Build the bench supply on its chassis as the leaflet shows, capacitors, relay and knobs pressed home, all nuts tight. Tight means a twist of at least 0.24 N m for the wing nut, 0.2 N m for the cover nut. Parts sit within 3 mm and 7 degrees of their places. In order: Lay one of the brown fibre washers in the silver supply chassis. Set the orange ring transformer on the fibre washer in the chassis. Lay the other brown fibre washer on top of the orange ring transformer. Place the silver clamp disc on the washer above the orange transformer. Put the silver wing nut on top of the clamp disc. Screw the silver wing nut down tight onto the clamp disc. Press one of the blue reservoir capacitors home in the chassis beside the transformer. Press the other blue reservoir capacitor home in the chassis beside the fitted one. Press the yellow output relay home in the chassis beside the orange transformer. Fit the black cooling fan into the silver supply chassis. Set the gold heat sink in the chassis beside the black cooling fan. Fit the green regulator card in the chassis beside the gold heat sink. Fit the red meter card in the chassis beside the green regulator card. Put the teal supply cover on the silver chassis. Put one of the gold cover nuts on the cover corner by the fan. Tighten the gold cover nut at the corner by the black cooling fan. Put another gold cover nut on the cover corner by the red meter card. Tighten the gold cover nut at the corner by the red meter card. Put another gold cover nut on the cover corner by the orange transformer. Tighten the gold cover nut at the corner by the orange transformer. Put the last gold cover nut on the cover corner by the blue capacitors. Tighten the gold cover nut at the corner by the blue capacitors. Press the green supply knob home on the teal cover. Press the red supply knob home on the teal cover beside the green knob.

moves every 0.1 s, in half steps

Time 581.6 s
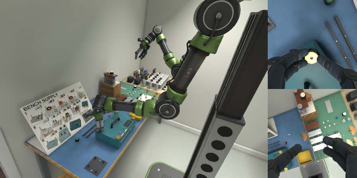C527 R516578543468593519564506576042t500470645i512529647m488529646e593586504 L460665427501600498457502590016t500517644i512484646m488484646e547588390

L503496502503640499500
L504496500503640499500
L504498500503640499500
L503498499503640499500
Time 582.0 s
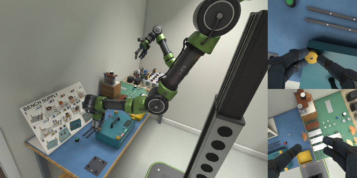C527 R516578543468593519564506576042t500470645i512529647m488529646e593586504 L460665427499600499542501591016t500517644i512484646m488484646e534585392

L504498498501640498500
L504496498500642500500
L504496498498642499500
L504498498498640499500
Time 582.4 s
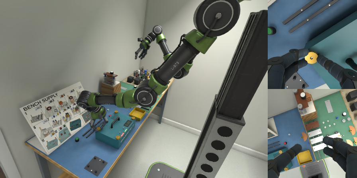C527 R516578543468593519564506576042t500470645i512529647m488529646e593586504 L460665426499600501594501535016t500517644i512484646m488484646e522579397

L504498498498640499500
L502498497498640499500
L501498498498642499500
L501498498497632501500
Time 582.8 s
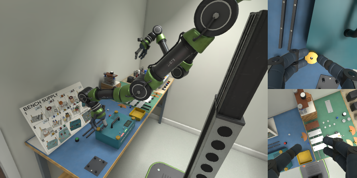C527 R516578543468593519564506576042t500470645i512529647m488529646e593586503 L460665426500600502592501460016t500517644i512484646m488484646e519575403

L501498498497612501500
L501498498497582501500
L501500498497548501500
hold
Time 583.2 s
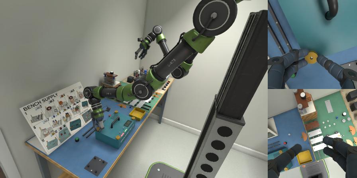C527 R516578543468593519564506576042t500470645i512529647m488529646e593586503 L460665426501600501562500422016t500517644i512484646m488484646e522577406

hold
hold
hold
hold
Lt500493498i500507498
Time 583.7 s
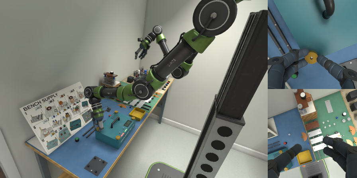C527 R516578543468593519564506576042t500470645i512529647m488529646e593586504 L460665426501600500558500418016t500517644i512484646m488484646e522577406

Lt500497499i500503499m500503499
Lt500501500i500499500m500499500
Lt500502500i500498500m500498500
Lt500503500i500497500m500497500
hold
Lt500501500m500498500
hold
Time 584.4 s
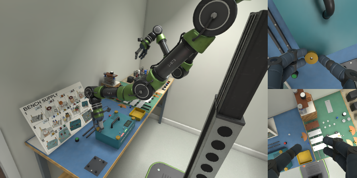C527 R516578543468593519564506576042t500470645i512529647m488529646e593586504 L460665426501600500558500418023t500521645i512481646m488481646e522577406

Li500498500m500499500
L501492498502500504500t500501500m500498500
L501486498506500506500t500502501i500498500
L501484498508488507500
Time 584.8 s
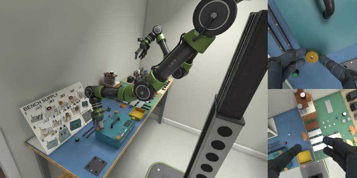C527 R516578543468593519564506576042t500470645i512529647m488529646e593586504 L460664426499600502558502418026t500522645i512479646m488479646e523578405

L498488499506470506500i500499500
L495496502506440506500
L494506503504414505500
L495508504503394502500
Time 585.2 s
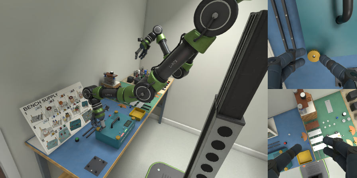C527 R516578543468593519564506576042t500470645i512529647m488529646e593586504 L459664427495600504577506436027t500523645i512478647m488478646e523578403

L500504504502386501500
L505494503501384498500
L509484500500386496500
L510480499501400494500
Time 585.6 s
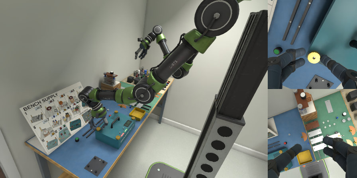C527 R516578543468593519564506576042t500470645i512529647m488529646e593586504 L459663427494600500600506501028t500524646i512478647m488478646e522578400

L509482496501418494500
L509498496500446496500
L506512497
L504520498
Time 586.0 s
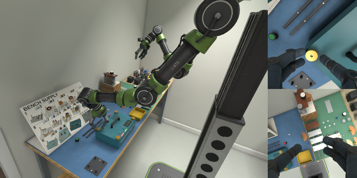C527 R516578543468593519564506576042t500470645i512529647m488529646e593586504 L460663427497600498595504531028t500523646i512478647m488478646e524579398

L501520498
hold
L502506501502500501500
L503502499
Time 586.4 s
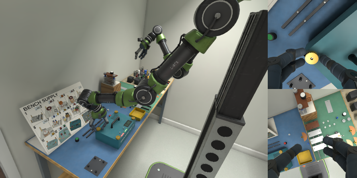C527 R516578543468593519564506576042t500470645i512529647m488529646e593586504 L460665427497600499595504531027t500523645i512478647m488478646e523579398

hold
Lt500501500
hold
Lt500496500i500505500m500504500
hold
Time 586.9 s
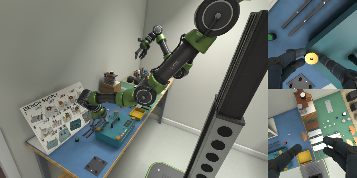C527 R516578543468593519564506576042t500470645i512529647m488529646e593586504 L460665427497600499595503531024t500521645i512480647m488480646e523579398

Li500505500m500504500
Lt500496500i500505500m500504500
Lt500496500i500505500m500504500
Lt500501500i500501500m500500501
Lt500490496i500508497m500508497
Lt500476488i500519491m500519491
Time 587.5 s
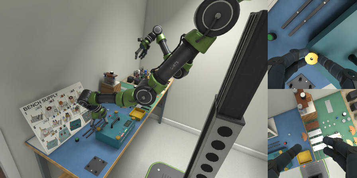C527 R516578543468593519564506576042t500470645i512529647m488529646e593586504 L460665427497600499595503532016t500517645i512485646m488484646e523579398

Lt500466480i500528486m500528486
Lm500526487
hold
hold
L502498497498508499500
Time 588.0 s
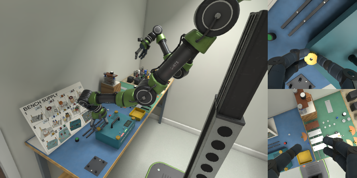C527 R516578543468593519564506576042t500470645i512529647m488529646e593586504 L460666427496600499595504531013t500515644i512486646m488485645e523579398

L502498497498518499500
L502498497500532500500
L502498497500544500500
L502498497500550500500
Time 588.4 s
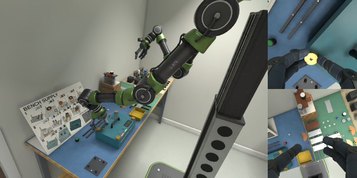C527 R516578543468593519564506576042t500470645i512529647m488529646e593586504 L460666427496600500599504515013t500515644i512486646m488485645e522578399

L502498497500552500500
L502498497500546500500
L502498497500536500500
L502498497498524499500
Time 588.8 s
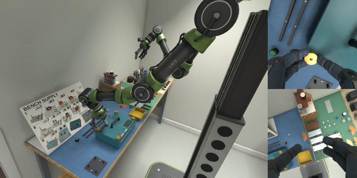C527 R516578543468593519564506576042t500470645i512529647m488529646e593586504 L460666426496600501599504490013t500515643i512486646m488485645e521577401

hold
hold
hold
hold
L502498497500508500500
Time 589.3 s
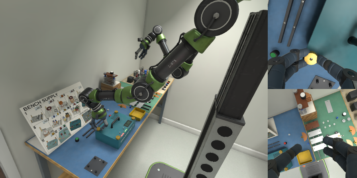C527 R516578543468593519564506576042t500470645i512529647m488529646e593586504 L460666426496600500599504486013t500515643i512486646m488485645e521577401

L502498497500518500500
L502498497500532500500
L502498497500542500500
L502498497500548500500
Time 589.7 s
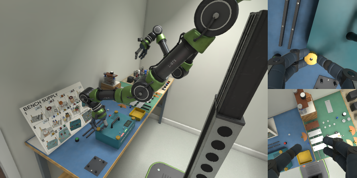C527 R516578543468593519564506576042t500470645i512529647m488529646e593586504 L460666426496600501597504476013t500515643i512486646m488485645e521577402

L502498497500550500500
L502498497500546500500
L502498497500536500500
L501498498498524499500
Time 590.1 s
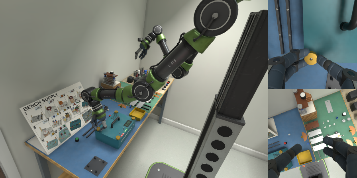C527 R516578543468593519564506576042t500470645i512529647m488529646e593586503 L460666426497600502586504449013t500515643i512486646m488485645e521577403

Lt500470483i500527486m500526487
hold
hold
hold
